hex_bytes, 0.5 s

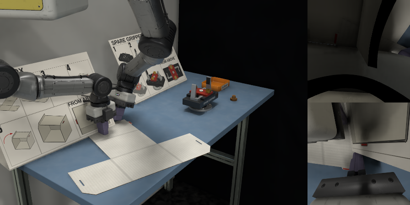R -143 558 1215, -26 92 -30, -75 0 66, 0. L -184 567 1120, 3 100 -1, 70 -2 72, 0. Base. Camera 584, 0 38 93, 100 0 0

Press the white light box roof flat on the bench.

7E68027ED7FF7DD800FEE8008007F2800800800FFF800800800
